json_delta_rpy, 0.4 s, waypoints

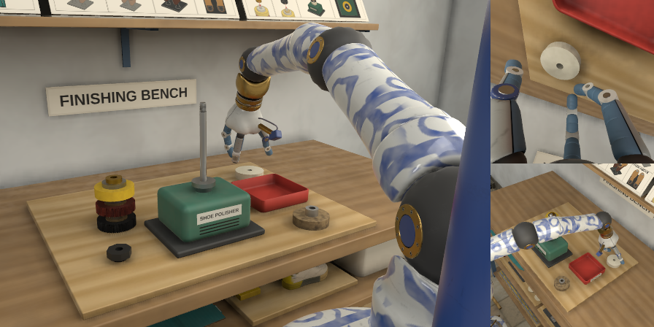R 782 -160 74, 40 -4 -91, 10 99 0, 59, tips 0 -88 145, 10 6 146, -11 6 147. Base. Camera -166 352 393, 83 -47 -30, -49 -87 2

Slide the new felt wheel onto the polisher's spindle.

{"arm": {"position": {"x": 6.4, "y": -0.1, "z": -9.7}, "rotation": {"roll": -0.3, "pitch": -0.7, "yaw": 0.3}, "thumb": {"thumb_x": 0.0, "thumb_y": -0.5, "thumb_z": -0.3}, "index": {"index_x": -0.2, "index_y": 0.4, "index_z": 0.5}, "middle": {"middle_x": 0.6, "middle_y": 0.0, "middle_z": 0.1}}, "base": {"forward": 0.1, "left": 0.0, "turn_left": 0.0}}
